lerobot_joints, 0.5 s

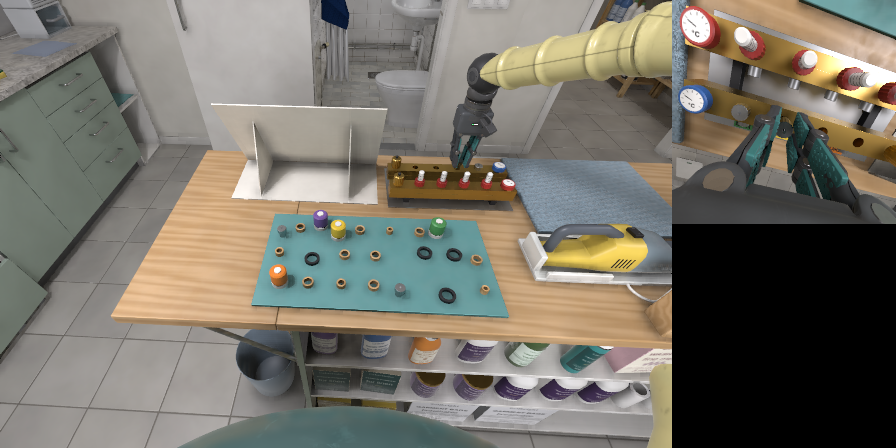R joints 121 34 31 75 -51 -63 23, 893 -387 93, 0 0 -100, 8 100 0, 19. Torso joints 652. Base. Camera 131 -4 622, 70 -3 -72, -4 -100 0
{"j1.pos": 120.9, "j2.pos": 33.6, "j3.pos": 31.4, "j4.pos": 74.8, "j5.pos": -50.8, "j6.pos": -63.3, "j7.pos": 22.7, "grip.pos": 17, "t1.pos": 652.5, "forward.pos": 0.0, "left.pos": 0.0, "turn_left.pos": 0.0}

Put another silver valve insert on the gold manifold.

{"j1.pos": 120.5, "j2.pos": 33.6, "j3.pos": 31.3, "j4.pos": 74.7, "j5.pos": -50.8, "j6.pos": -62.9, "j7.pos": 22.7, "grip.pos": 0, "t1.pos": 652.5, "forward.pos": 0.0, "left.pos": 0.0, "turn_left.pos": 0.0}
